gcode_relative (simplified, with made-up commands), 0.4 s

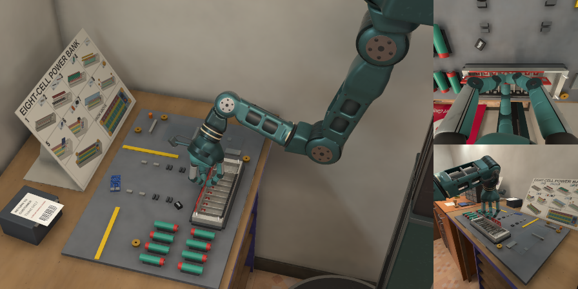R 465 66 73, 4 4 -100, -46 -89 -5, 0, tips 0 -7 151, 6 3 151, -9 5 152. Base. Camera 78 1125 1267, 23 -69 -68, -95 -31 0

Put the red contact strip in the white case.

G91 G1 X0.7 Y-1.1 Z-17.9 A1.2 B-1.8 C-0.2 S0.0
